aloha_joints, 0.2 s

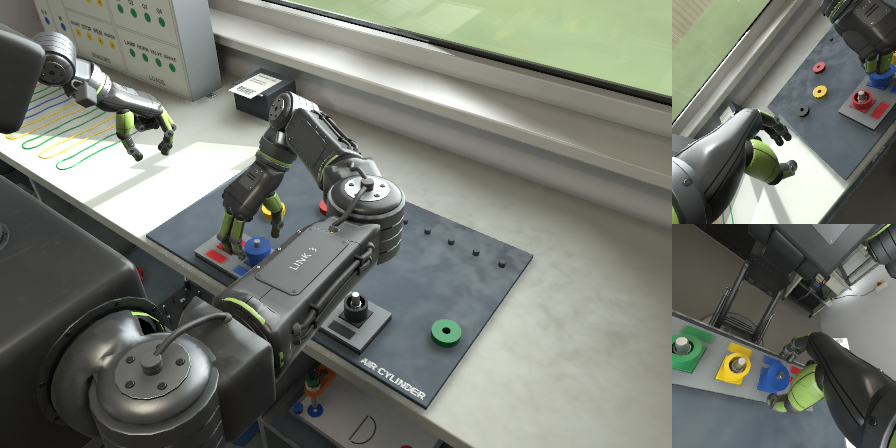R joints 85 -1 -90 61 123 -97 -104, 407 64 72, -1 1 -100, -97 22 1, 59, tips 15 10 124, 24 83 126, 7 84 125, -10 40 66, -22 39 60. L joints 78 86 -67 125 84 -65 21, 408 321 158, -2 0 -100, -94 34 1, 31, tips 15 -24 124, 24 -70 125, 6 -70 125, -10 -40 66, -21 -39 60. Torso joints 397. Base. Camera -62 -485 709, 59 48 -65, 61 -79 -2
[1.358, 1.507, -1.161, 2.183, 1.463, -1.141, 0.364, 0.32, 0.015, -0.024, 0.124, 0.024, -0.070, 0.125, 0.006, -0.070, 0.125, -0.010, -0.040, 0.066, -0.021, -0.039, 0.060, 1.490, -0.009, -1.573, 1.065, 2.139, -1.698, -1.814, 0.61, 0.015, 0.010, 0.124, 0.024, 0.083, 0.126, 0.007, 0.084, 0.125, -0.010, 0.040, 0.066, -0.022, 0.039, 0.060, 0.397, 0.000, 0.000, 0.000]

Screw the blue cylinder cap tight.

[1.355, 1.507, -1.163, 2.185, 1.459, -1.137, 0.366, 0.32, 0.015, -0.024, 0.124, 0.024, -0.070, 0.125, 0.006, -0.070, 0.125, -0.010, -0.040, 0.066, -0.021, -0.039, 0.059, 1.504, -0.147, -1.616, 0.923, 2.064, -1.897, -2.167, 0.61, 0.016, 0.009, 0.124, 0.024, 0.084, 0.126, 0.007, 0.084, 0.125, -0.010, 0.040, 0.065, -0.021, 0.040, 0.059, 0.399, 0.000, 0.000, 0.000]
